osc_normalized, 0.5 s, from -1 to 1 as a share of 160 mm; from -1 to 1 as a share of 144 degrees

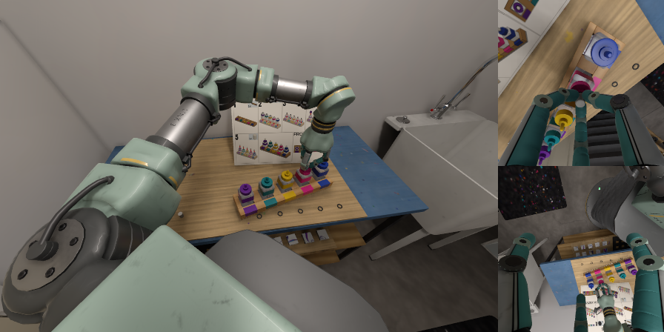R 268 -233 438, 0 0 -100, 0 100 0, 142, tips 0 -82 147, 71 41 147, -71 41 147. L 534 82 140, 0 0 -100, 37 -93 0, 8, tips 0 11 145, 10 -6 145, -11 -7 145. Base. Head 32 47. Camera 90 42 559, 57 37 -73, 54 -84 0

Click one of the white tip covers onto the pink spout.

[0.006, 0.000, -0.001, 0.000, 0.000, 0.000, -1.00, 0.000, 0.000, 0.000, 0.000, 0.000, 0.000, 0.000, 0.000, 0.000, -0.001, 0.001, 0.072, 0.000, 0.000, 0.000, 0.75, 0.000, 0.129, 0.052, 0.155, -0.078, 0.082, -0.175, -0.100, 0.103, 0.000, 0.000, 0.000, 0.000, 0.000]
